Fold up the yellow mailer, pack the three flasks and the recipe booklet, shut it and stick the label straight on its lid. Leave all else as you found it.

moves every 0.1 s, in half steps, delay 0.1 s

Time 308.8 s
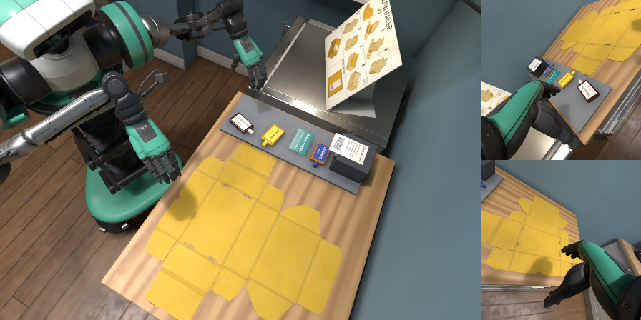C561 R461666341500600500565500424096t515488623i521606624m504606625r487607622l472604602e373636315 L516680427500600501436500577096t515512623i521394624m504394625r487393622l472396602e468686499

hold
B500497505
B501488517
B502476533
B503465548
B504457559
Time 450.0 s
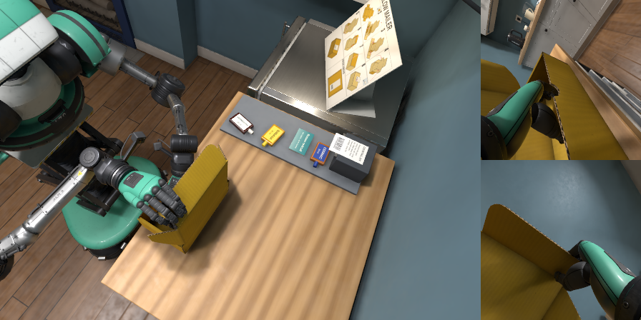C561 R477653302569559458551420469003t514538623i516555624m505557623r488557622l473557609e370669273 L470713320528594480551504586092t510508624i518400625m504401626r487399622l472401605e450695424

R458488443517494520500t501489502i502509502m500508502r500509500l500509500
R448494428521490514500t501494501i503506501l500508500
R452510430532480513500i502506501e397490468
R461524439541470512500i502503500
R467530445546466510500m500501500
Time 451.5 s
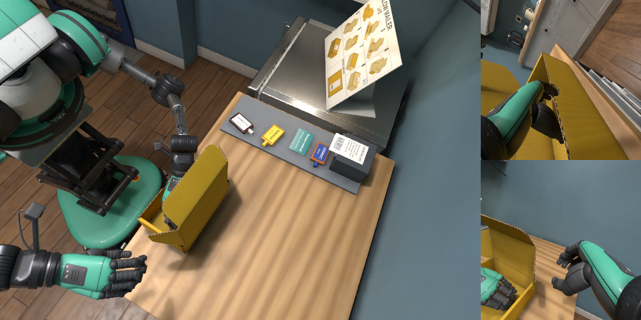C561 R454659277550580533585462464028t515525624i521568625m504568625r488569622l472571609e332664265 L470713320528594480551504586092t510508624i518400625m504401626r487399622l472401605e450695424

L503460505t505486503i503508502m500503500r500504500l500501501
L499440512500502500500t503484502i501509501m500504500
L493438522502502499500t501493501i500505500m500502500r500506500l500504502
L493444524t500509498i500496499m500502500r500501500l500501500
L494448523502500499500t500510498i500498499m500504500r500504500l500502501
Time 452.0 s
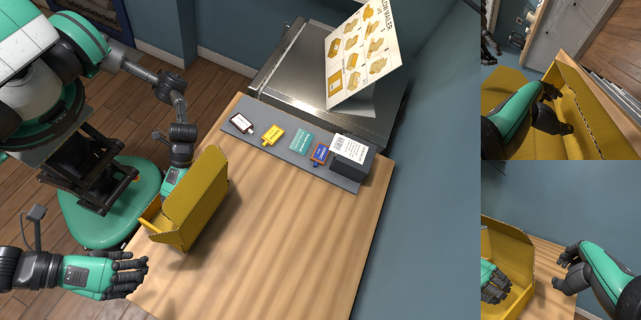C561 R455659277549580534585463463028t515525624i521568625m504568625r488569622l472571609e332664265 L470703323527594481552502586068t515490627i521410627m504405626r487404622l472403606e453691424

L496454522i500500499r500504500l500503501
L497456524502500499500t500498499i500505499m500505500l500505502
L501462531503500501500t500498500m500505500r500504500l500504501
L507470539503500501500t500495500i500505500m500505500r500504500l500506501
L517480550503500501500i500506500m500505499r500504500
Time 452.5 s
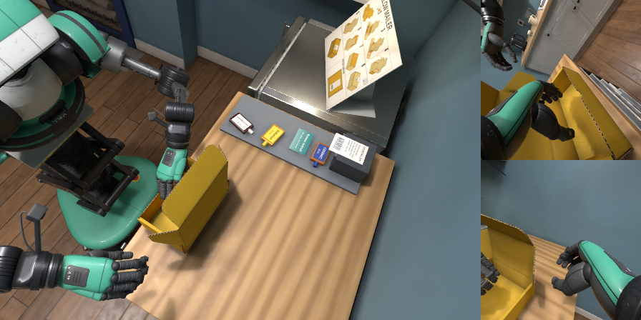C561 R455659277549580534585463463028t515525624i521568625m504568625r488569622l472571609e332664265 L469690331528595483552501586071t515498625i521411625m504412626r488410622l473411609e455687426

L524492558t500494499m500505499r500504500l499501499
L526498563502500504500t500491500i500505500m500505500r500505500l499498499
L527502565t500499500i500502500m500501500r500508500l499501498
L526508561504500503500t501493500i500507500m500504500r500507500l499503498
L524512550t500497500i500505500m500505500r500503500l499498498
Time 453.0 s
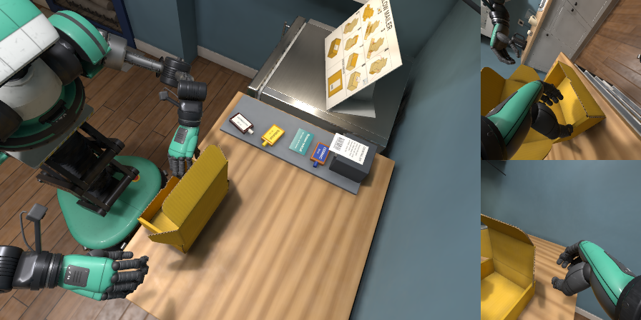C561 R455659277549580534585463463028t515525624i521568625m504568625r488569622l472571609e332664265 L475688346526595484552500586057t515490625i521418625m504418625r488417622l473417611e456687437

L518524529t500491499i500505500r500505500l500501499
L513536511501500502500t500494500i500505500m500504500r500505500l500505500
L512544501t500496500i500505500m500505500r500505500l500506500e493512513
L509546495t500496500i500505500r500506500l500506500e494512510
L508548494t500496500i500505500m500504500r500506500l500505500
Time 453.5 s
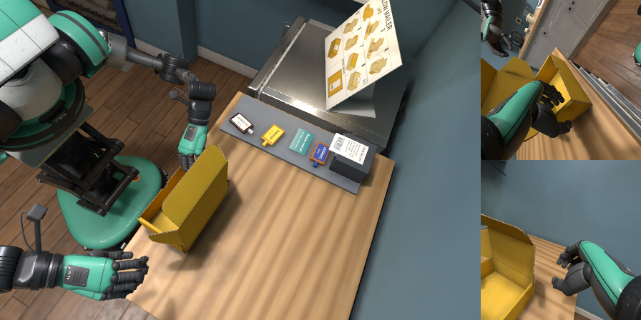C561 R455659277549580534585463463028t515525624i521568625m504568625r488569622l472571609e332664265 L480697353525596485552500586040t515482624i521427625m504425625r488426622l473423609e454689444

L509542495t500493500i500505500m500504500r500506500l500505500
L505524497t500496500i500505500m500504500r500506500l500505500
L500508500500502500500t500494500i500505500m500507500r500506500l500505500
Li500505500m500504500r500505500l500505500
Lt500493500i500505500m500507500r500506500l500505500
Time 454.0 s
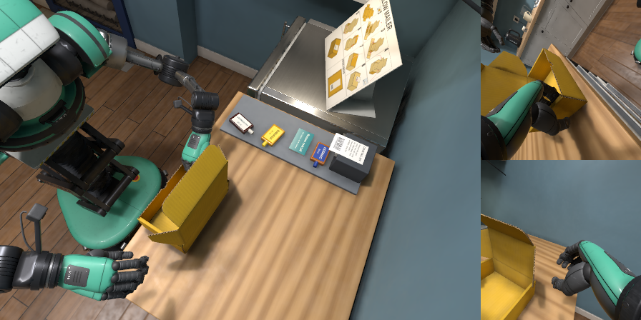C561 R455659277549580534585463463028t515525624i521568625m504568625r488569622l472571609e332664265 L481704352525596485552500585026t515474624i521434625m504433625r488435622l473431609e453692445

Li500505500l500505500
Lt500495500i500505500m500505500r500506500l500505500
Lt500495500i500505500m500505500r500505499l500505500
Lt500495500i500505500m500505500l500505500
Lt500495500m500505500l500504500
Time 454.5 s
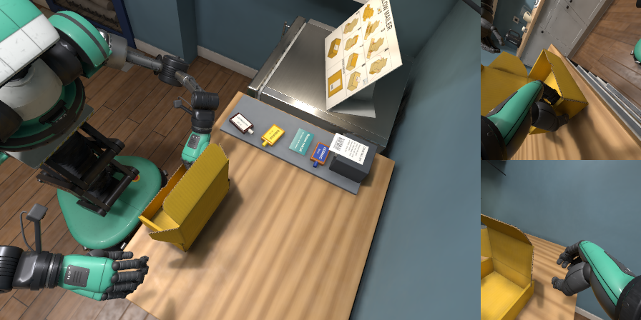C561 R455659277549580534585463463028t515525624i521568625m504568625r488569622l472571609e332664265 L481704352525596485553500585010t515466625i521442626m504441625r487443622l473439609e453692445

L505500497t500497499i500502499m499500500l500505500
L524500490500502500500t501490497i500505498m500500499
L543498479500506500500t501484494i500508497m500502498r500502499
L558498472500510500500
L564498471500510500500t501484494i499510497m500504499
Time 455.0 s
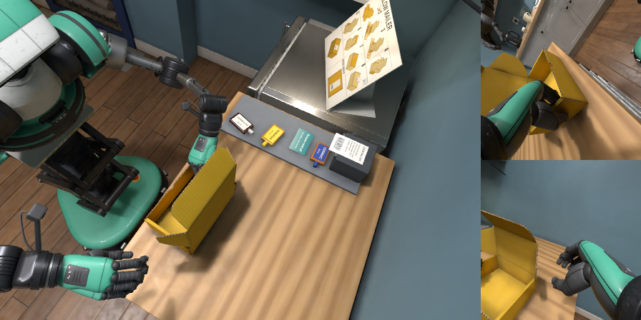C561 R455659277549580533585463463028t515525624i521568625m504568625r488569622l472571609e332664265 L488704349524596484555500583005t516463624i521443625m504442625r487443621l473444609e454690441

L560498473497508499500
L549498477497508499500t500489496i499507497m500503499
L527498486t500497499i500502499m500500499r500501500
Lt500499500i501500500r500500501
L501498502501500497500t500501500i501499500m500499500r500499500l500499500
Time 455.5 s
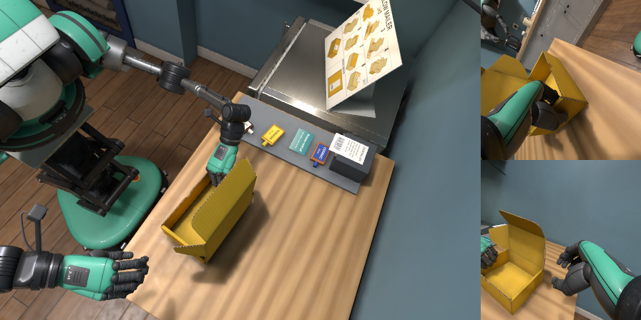C561 R455659277549580533585463463028t515525624i521568625m504568625r488569622l472571609e332664265 L500704343523596482561500579006t516464624i520443625m504443625r487444621l473444609e457683428

Lt500499500
Lt500500499i500499499m500498500r500498499l500498500
Lt500501500i500498500m500497500r500497500l500497500
Lt500508500i500491500m500492501r500491500l499490500
Lt500509500l499490500
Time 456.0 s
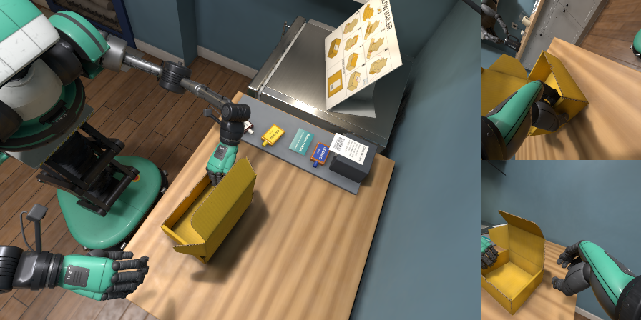C561 R455659277549580534585463463028t515525624i521568625m504568625r488569622l472571609e332664265 L500704343524596482561499579011t516466624i521440625m504440624r487441621l473441609e457683428

Lt500506500i500494500l500492500
hold
hold
Li500501500l500499500
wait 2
L496498502
L495496503
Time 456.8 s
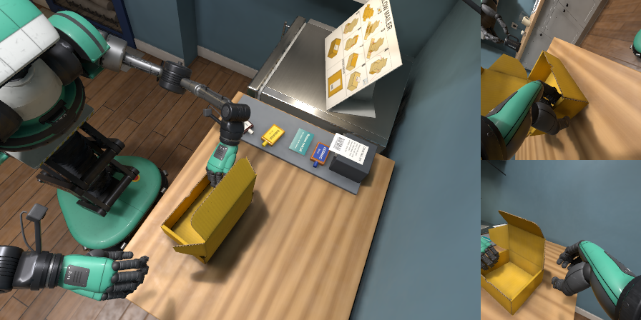C561 R455659277549580534585463463028t515525624i521568625m504568625r488569622l472571609e332664265 L500704343524596482561499579024t516473624i521434625m504434626r487433621l472431609e457683428

L496498502
hold
hold
L496482502t499501500i500499500m500499500r500498500l500499500
L494466506t499502500i500497500m500497500r500497500l500497500
L493458508t500506500i500494500m500494500r500494500l500494500
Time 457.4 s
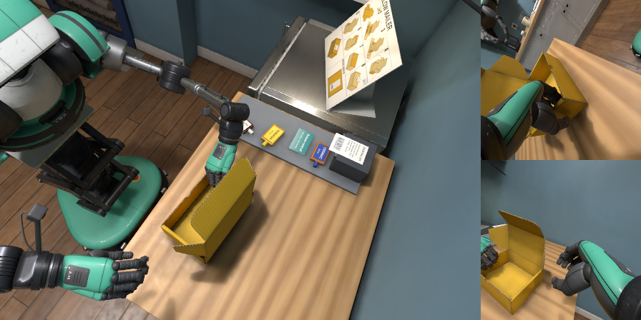C561 R455659277549580534585463463028t515525624i521568625m504568625r488569622l472571609e332664265 L499702343524596483561500579024t515473624i521434625m504434626r487433621l472431609e457683429

L492460506t500502500i500498500m500498500r500498500l500498500
L492460506t500506500i500494500m500494500r500494500l500494500
L494462510t500502500i500498500m500498500r500498500l500498500
L501460522501496502500t500507500i500493500m500493500r500493500l500494500
L511462537501492502500l500496500
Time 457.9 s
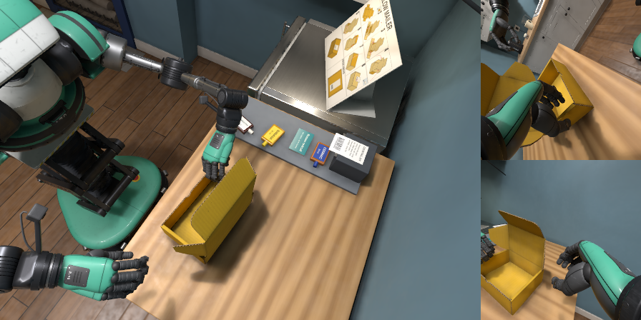C561 R455659277549580534585463463028t515525624i521568625m504568625r488569622l472571609e332664265 L498692345524596482561500579036t515479624i521428626m504427626r487427621l472425609e459680430

L524470558502484504500
L535478574503480505500
L541484582503478505500
L539486583503480505500t500502500i500498500m500498500r500498500l500498500
L531496583502498504500l500497500
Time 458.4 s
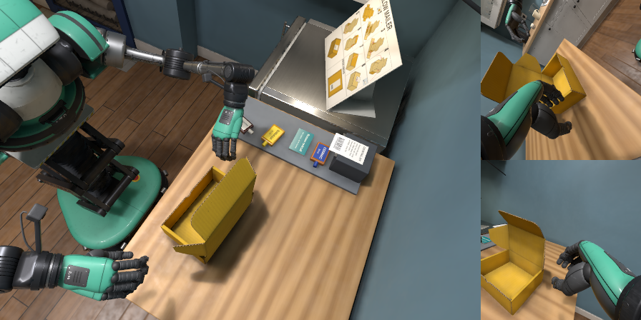C561 R455659277549580534585463463028t515525624i521568625m504568625r488569622l472571609e332664265 L505684362523597487548500588047t515484624i521422626m504422626r487421621l472420609e460677439

L519508583499518503500l500498500
L514512583498528501500t500504500i500497500m500497500r500497500l500497500e496492539
L517512584498530501500t500502500m500498500r500498500l500498500e498486535
L517512584498530501500t500505500i500495500m500496500r500496500l500496500e498478535
L514512583498528501500t500502500i500498500m500498500r500498500l500498500e501470536
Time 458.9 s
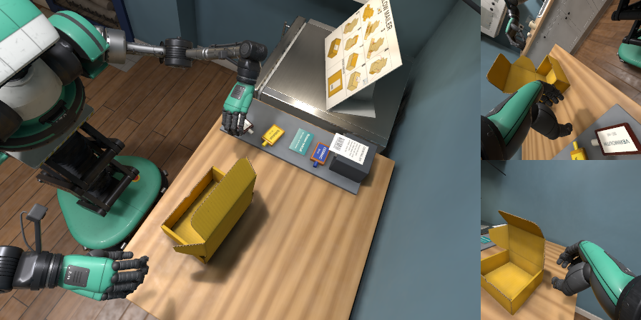C561 R455659277549580534585463463028t515525624i521568625m504568625r488569622l472571609e332664265 L511685385519597484560502580054t515488624i521419626m504419626r487418621l472416609e459675450

L514510583498528501500t500505500i499495500m500495500r500495500l500496500e499464532
L514512578499526503500e499466523
L510506549501516502500i500497500e501478511
L504502516
hold
